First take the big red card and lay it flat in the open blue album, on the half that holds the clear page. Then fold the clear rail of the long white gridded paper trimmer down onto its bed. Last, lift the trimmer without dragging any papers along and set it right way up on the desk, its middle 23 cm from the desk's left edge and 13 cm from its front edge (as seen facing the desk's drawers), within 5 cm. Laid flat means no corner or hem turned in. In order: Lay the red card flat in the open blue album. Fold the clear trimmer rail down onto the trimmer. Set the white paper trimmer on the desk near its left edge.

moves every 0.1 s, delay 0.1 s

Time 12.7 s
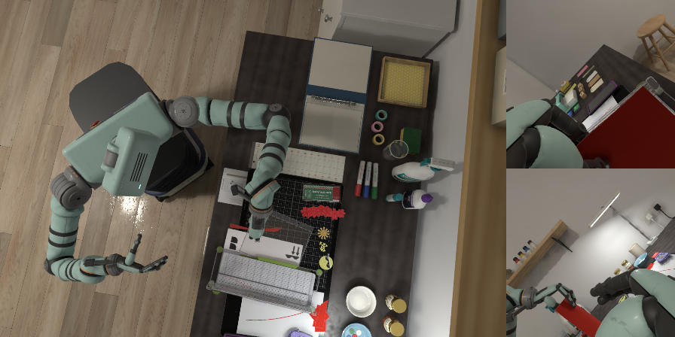C581 R422750229565486574575500434080t513490603i518589604m503590605e321807213 L499753243499599486505514599000t513468604i518459605m504458605e516753332

L502494505500499500500
L500499501
hold
Lm500503499
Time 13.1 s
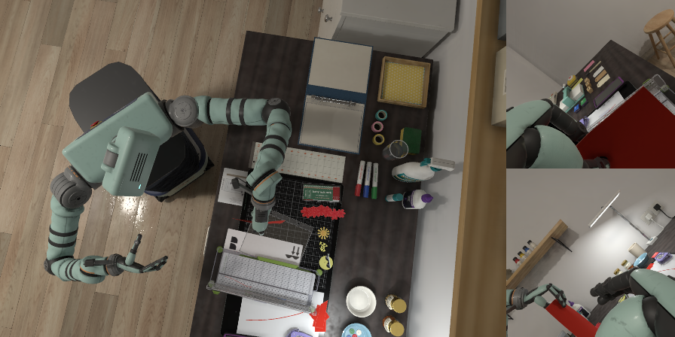C581 R422750229565486574575500434080t513490603i518589604m503590605e321807213 L501749247499599487501513599000t513468604i518459605m504458605e516750334

hold
hold
Li499506498
L500498502500499500500
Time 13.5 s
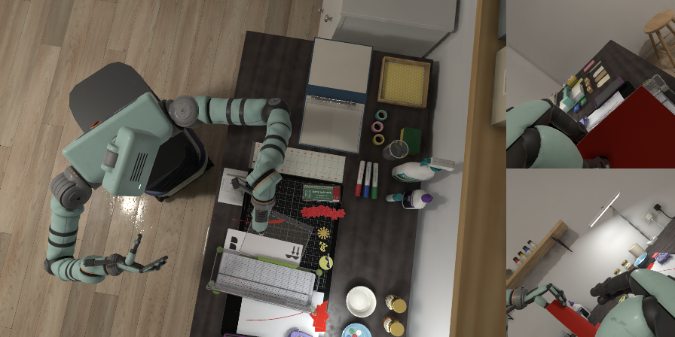C581 R422750229565486574575500434080t513490603i518589604m503590605e321806213 L501749247500599487501513599000t513468604i518459605m504458605e516750334

L506498510501496500500
L513497519502492500500t501492498
L520497529502488501500
L526497536503484501500
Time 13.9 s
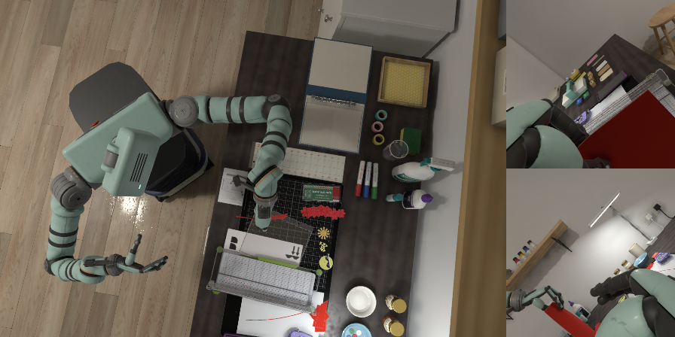C581 R422750229565486574575500434080t513490603i518589604m503590605e321806213 L504749250500599488495512599000t513468604i517459605m504459605e516750338

L528497539503483501500m500503499
L528497539503483501500t500492497i500507497
L528497539504482501500
L528497539504482501500t500491497
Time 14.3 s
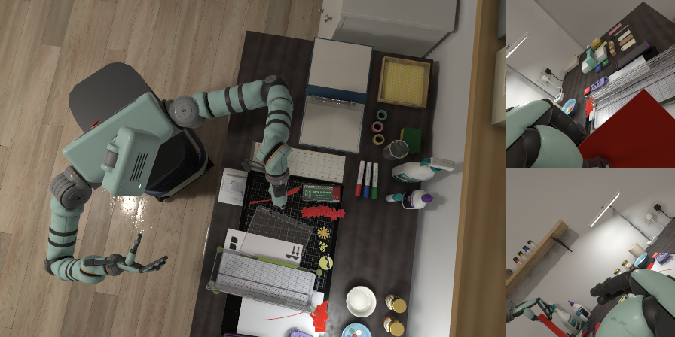C581 R422750229565486574575500434080t513490603i518589604m503590605e321806213 L517748267501600492471508595000t513468604i517459605m503459605e514748354

L528497539504482501500
L528497539504483501500
L527497539503483501500
L525498539503482501500
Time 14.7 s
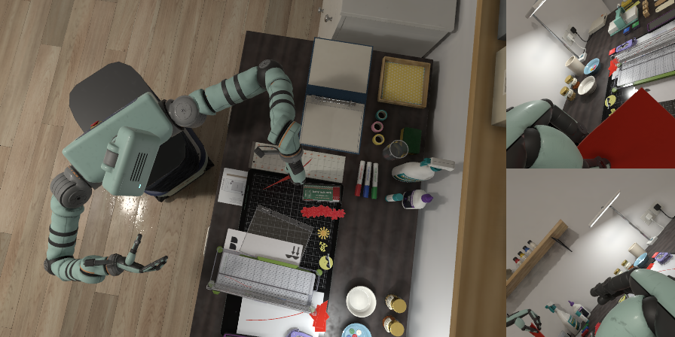C581 R422750229565486574575500434080t513490603i518589604m503590605e321807213 L530748284500600497446502584000t514468604i518459605m503459605e511746365

L523500540503482501500
L521501541502483501500
L519502542502483502500
L518502542502482502500
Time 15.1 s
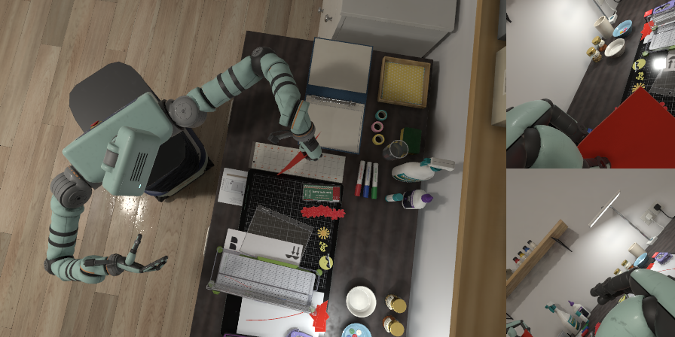C581 R422750229565486574575500434080t513490603i518589604m503590605e321807213 L541749301498600500426499567000t514468604i518459605m503459605e506745376

L518502542502482501500
L518502542502482501500e491500513
L518502542502483502500
L519502541501483502500
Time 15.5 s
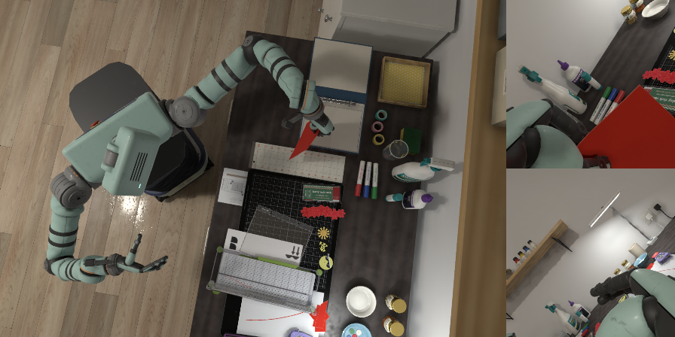C581 R422750230565486574575500434080t513490603i518589604m503590605e321806213 L549750320495600501411495545000t514468604i518459605m503459605e500744385

L519505540501483502500
L519512536502484503500
L520525522502490504500
L523535506502496505500
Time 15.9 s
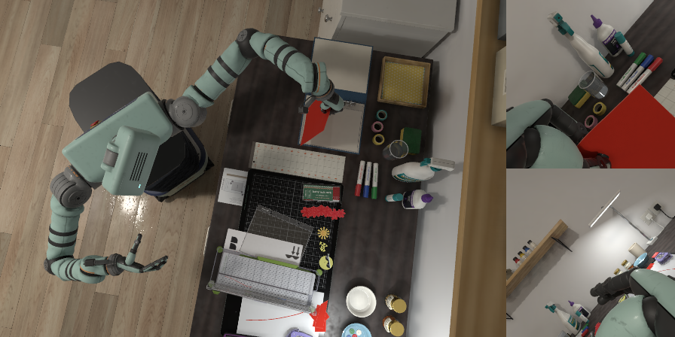C581 R422750230565486574575500434080t513490603i518589604m503590605e321806213 L558754337490599501403490521000t514467604i518459605m503459605e495744389

L531535497502499506500
L537532494502500506500
L537532492501500505500
L535534493501500504500
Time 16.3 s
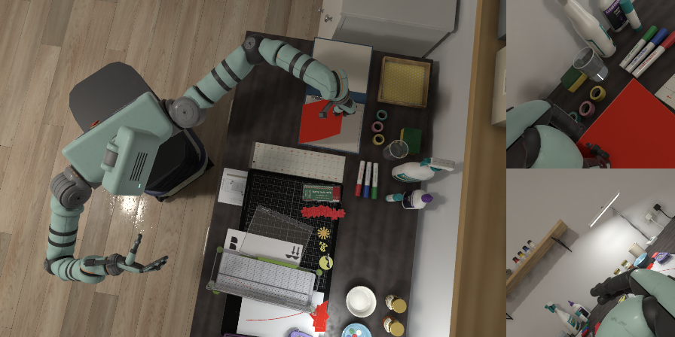C581 R422750229566486574575500434080t513490603i518589604m503590605e321806213 L571769337480598503403480516000t514467604i518459605m503459605e501745383

L533536494501501505500
L530537494501501505500
L523533494501500504500
L516527495501500503500
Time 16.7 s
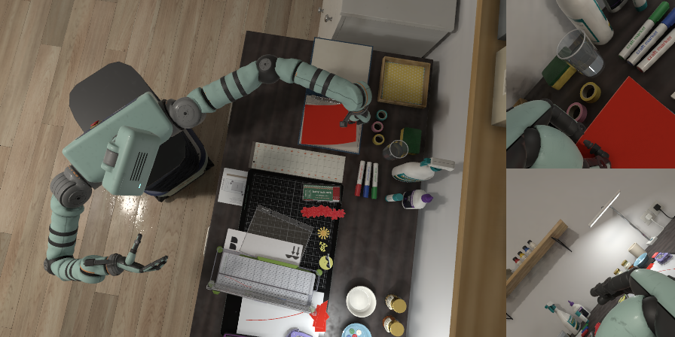C581 R422750230566486574575500434080t513490603i518589604m503590605e321806213 L586785335471596504406471517000t514467604i518459605m503459605e511751368

L511520497501500503500
L507513498
L503506498
L499501499500501500500
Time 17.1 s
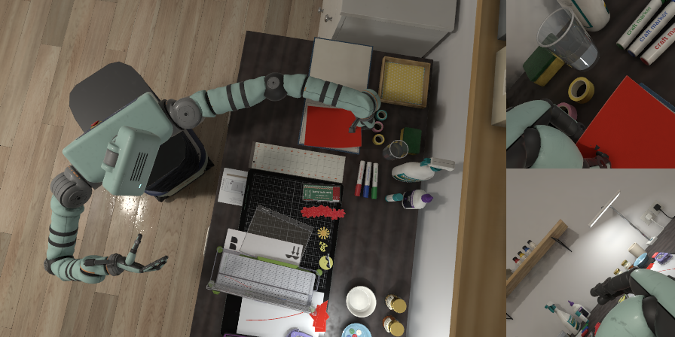C581 R422750230566486574575500434080t513490603i518589604m503590605e321806213 L592795334466594505407466516000t514467604i518459605m503459605e516756357

hold
hold
hold
hold
L498497500
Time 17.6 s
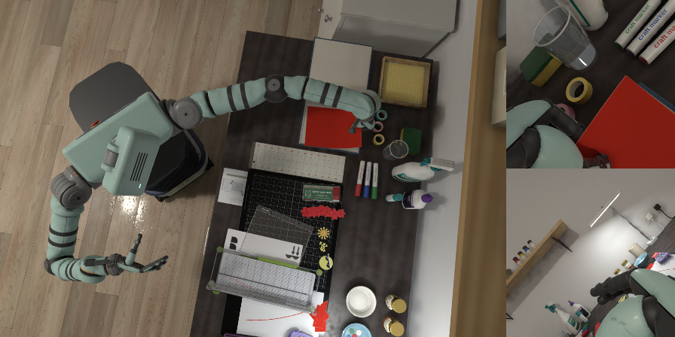C581 R422750230565486574575500434080t513490603i518589604m503590605e321806213 L592796333466594506408465517000t514467604i518459605m503459605e516757357

L498497499
hold
hold
hold
L495498501500501500500
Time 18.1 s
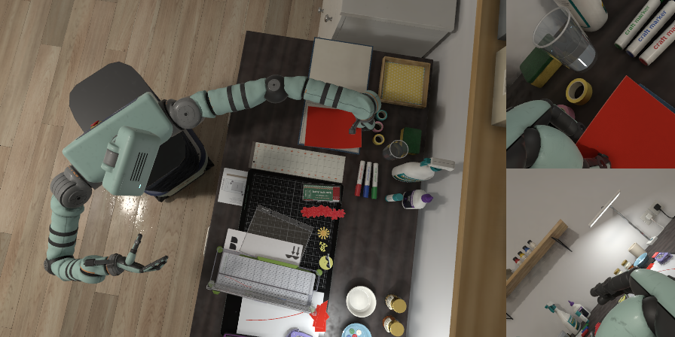C581 R422750230565486574575500434080t513490603i518589604m503590605e321806213 L592796333466594506408465517000t514467604i518459605m503459605e516757356

L493499502500502500500
L492499502500503500500
L493499502500503500500
L494499501
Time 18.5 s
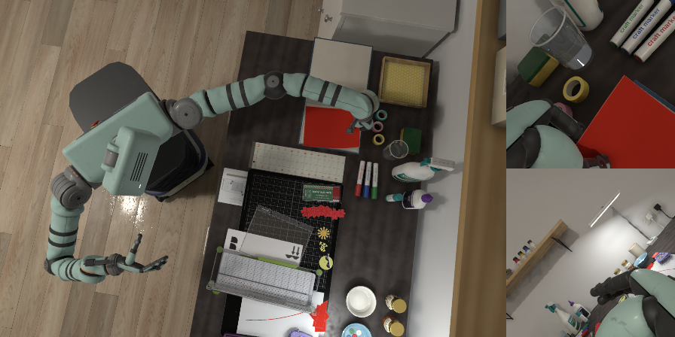C581 R422750230565486574575500434080t513490603i518589604m503590605e321806213 L590796334466594507408465519000t514467604i518459605m503459605e515756360

L496499501500501500500
hold
hold
Lt499492497i499507497
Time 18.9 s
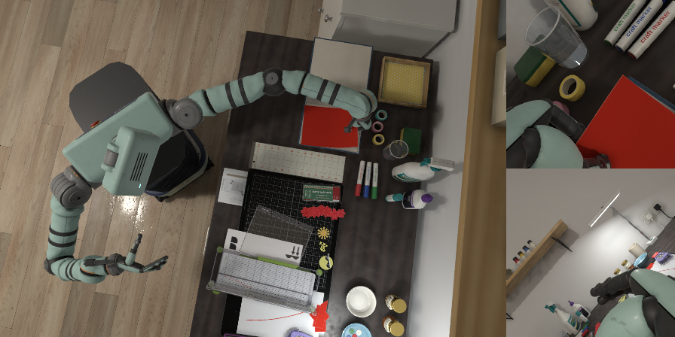C581 R422750230565486574575500434080t513490603i518589604m503590605e321806213 L589797334466594508409465521000t514467604i518459605m503459605e514755362

Lt499501500i500497501m500494501
Lt498518502i500479503m500480502
Lt498529500i500467500m500471500
Lt499527500i499472499m500471499
Li499482498
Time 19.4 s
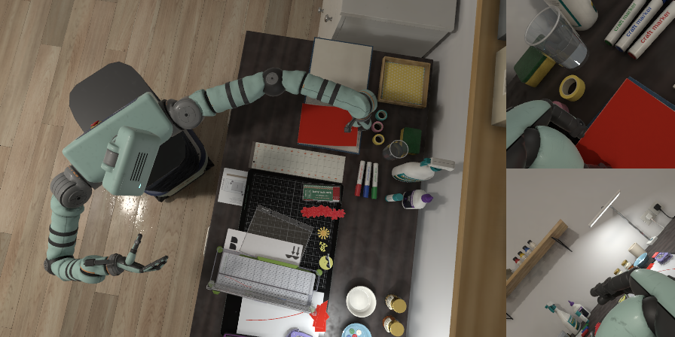C581 R422750230565486574575500434080t513490603i518589604m503590605e321806213 L589797334466594508409465521026t513481606i519442608m503442607e514755362

hold
Li500497499
hold
hold
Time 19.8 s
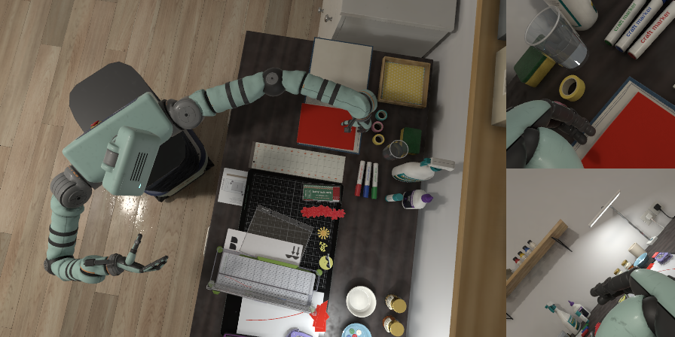C581 R422750230565486574575500434080t513490603i518589604m503590605e321806213 L589797334466594508409465521061t513498605i518424606m503424605e514755362

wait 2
L498497500500500499500
L500494500499499496500
L501488499498498492500
L496477495497498488500
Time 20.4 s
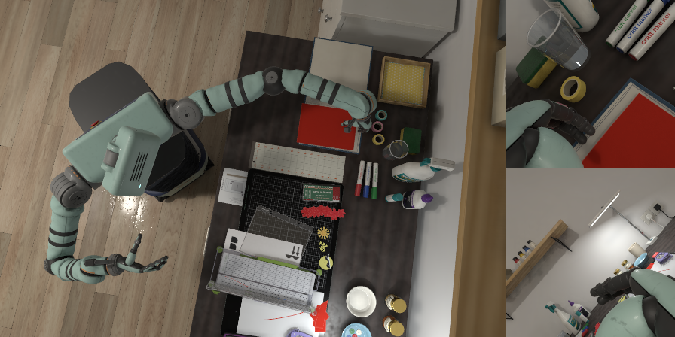C581 R422750230565486574575500434080t513490603i518589604m503590605e321806213 L590796334468595507408468521061t513498605i518424605m503423605e514755363

L489467492497500485500
L482461488496504486500
L478458486496507488500
L479462487497507490500
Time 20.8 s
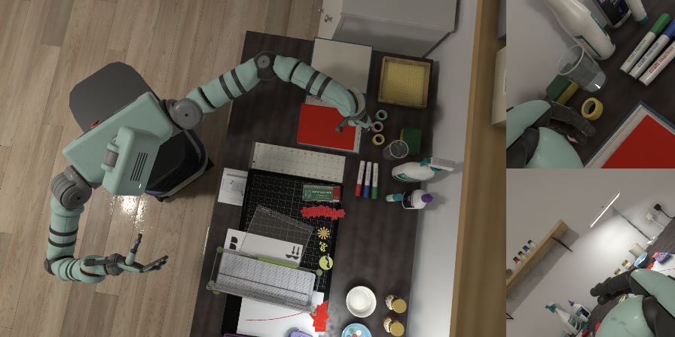C581 R422750230565486574575499434080t513490603i518589604m503590605e321806213 L587784330488599503403488522061t513498605i518424605m503423605e507749375

L482469489498506492500e494499509
L489482493
L496493498
hold
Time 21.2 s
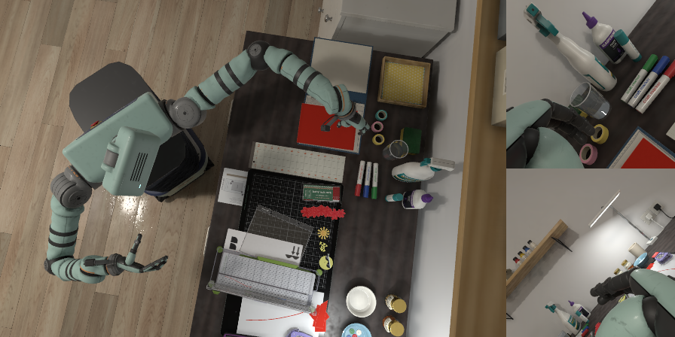C581 R422750230565486574575500434080t513490603i518589604m503590605e321807213 L580772325500600500405500530061t513498605i518424605m503423605e503747380

hold
L499507503499500498500
L500518506498500495500
L502527509498500492500
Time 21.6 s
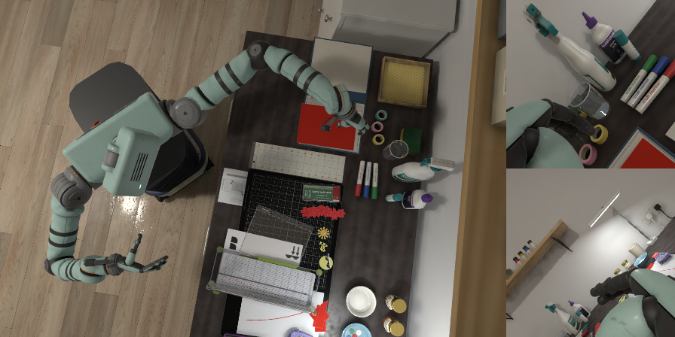C581 R422750230565486574575500434080t513490603i518589604m503590605e321807213 L580773326501600500405501530061t513498605i518424605m503423605e503746381

L503534510497500491500
L502537511497501490500
L502537512497501490500
L502531510497500492500
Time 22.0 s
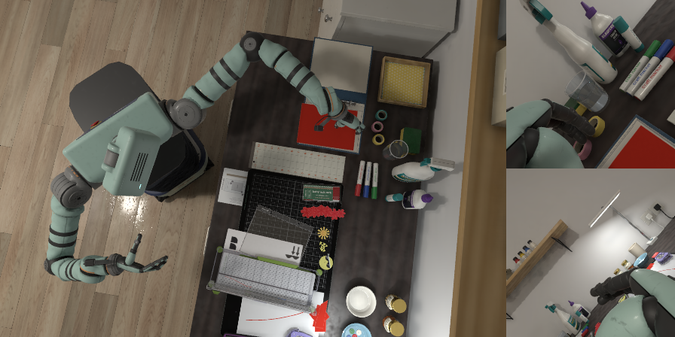C581 R422750230565486574575500434080t513490603i518589604m503590605e321807213 L582788330514599496406515530061t513498605i518424605m503423605e497745387

L501523507497500494500e500503502
L499515504e502504501
L499507501
L499503500
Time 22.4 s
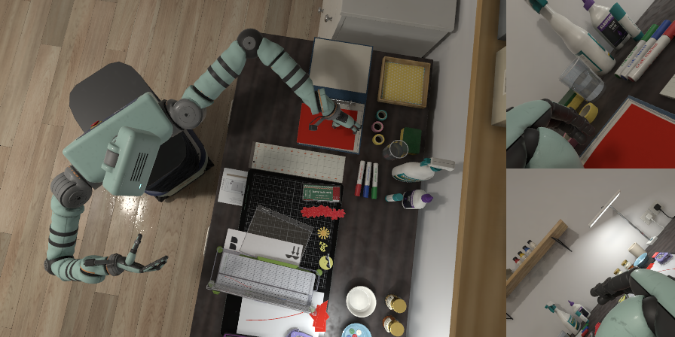C581 R422750230565486574575500434080t513490603i518589604m503590605e321807213 L583799333523597492408524530061t513498605i518424605m503423605e496745389

L500501500
L502499500
L504498500
L505498500
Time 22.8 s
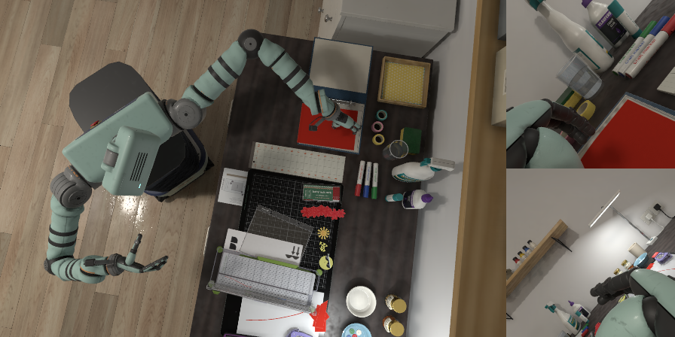C581 R422750229565486574575500434080t513490603i518589604m503590605e321807213 L584801333523597492408524530061t513498605i518424605m503423605e496745389

L506498500
L505498500
L504498500
L502498500500500499500
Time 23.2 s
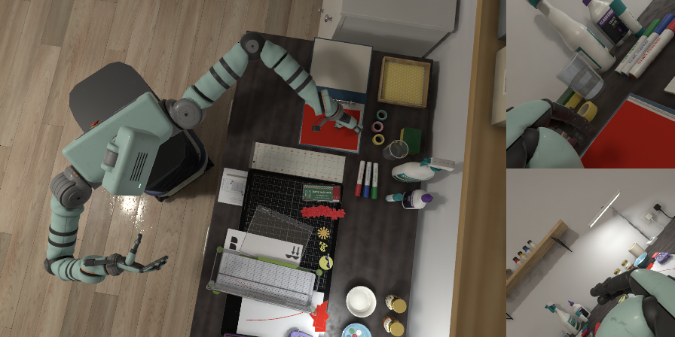C581 R422750230565486574575500434080t513490603i518589604m503590605e321806213 L587801332522597492408524530061t513498605i518424605m503423605e498746387

hold
hold
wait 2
L500498501
hold
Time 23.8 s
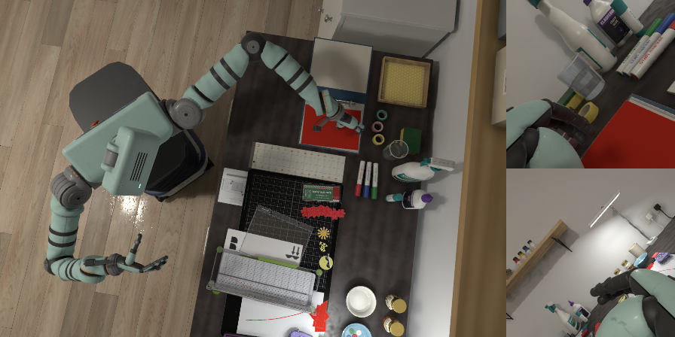C581 R422750230565486574575500434080t513490603i518589604m503590605e321806213 L587801332523597492408524530062t513498605i518424605m503423605e498746387

hold
hold
L498486497t500495500i500507500m500506500
L496474492500501500500t500489500i500512500m500511500
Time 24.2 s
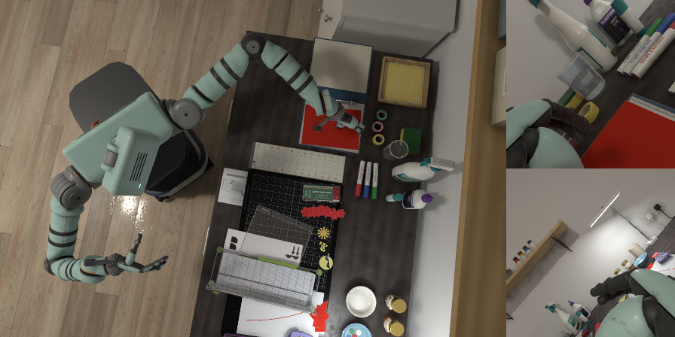C581 R422750230565486574575500434080t513490603i518589604m503590605e321806213 L588800332523597492408524530061t513498605i518424605m503424605e498746387

L489468482500504500500t500489500i500513500m500512500
L481469471500508500500t500489500i500512500m500512500
L474477463500511500500t500490500i500505500m500505500
L470484459500513500500t500497500i500504500m500505500
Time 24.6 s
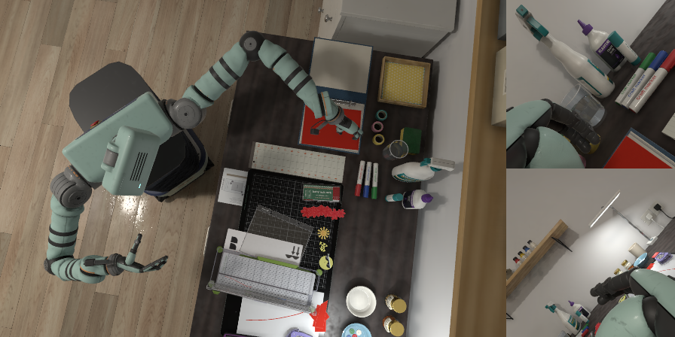C581 R422750230565486574575500434080t513490603i518589604m503590605e321806213 L582788322522597491411524538035t513486605i518439605m503437605e498745387

L469487458499513500500t500497500m500503500e507505494
L469488458499514500500t500498500i500502500m500502500
L469488458499514500500t501488497i500508498m500504498
L469488457500514500500t500497500i500501500m500501500
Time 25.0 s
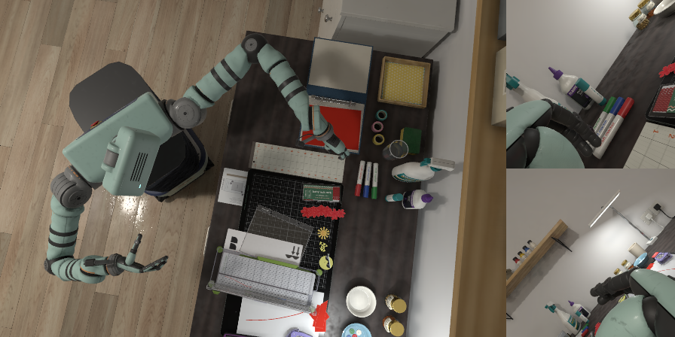C581 R422750230565486574575500434080t513490603i518589604m503590605e321807213 L568783304520597486420525555027t513481605i518442605m503441605e499746386

L469488458500513500500t499500500
L469488458499513500500t499504501i500496501
L469488458499514500500
L469488459499514500500
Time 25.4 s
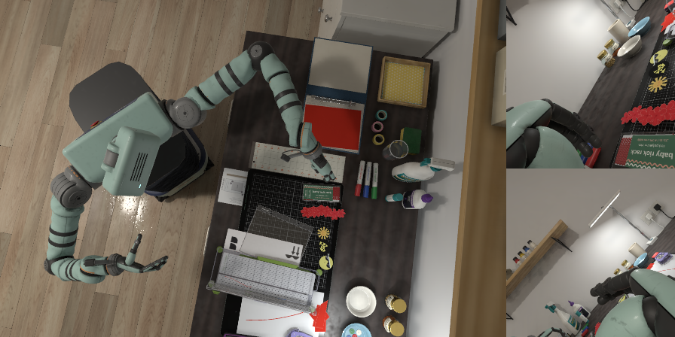C581 R422750229565486574575500434080t513490603i518589604m503590605e321807213 L555779285518597482433525570024t513479604i518442605m503442605e504747380

L469487458499513500500
L469488458499513500500
L469491458499514499500
L470493458499514499500e513504466
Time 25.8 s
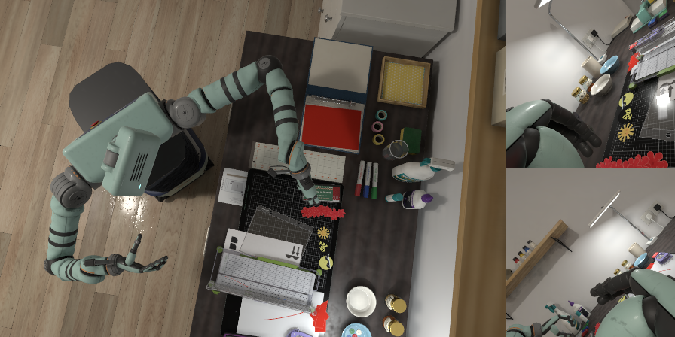C581 R422750229565486574575500434080t513490603i518589604m503590605e321806213 L541774266514597479448525582025t513480605i518442605m503442605e510749369

L470496458499513499500
L469498458499513499500
L469500457499513499500
L470499457498513499500
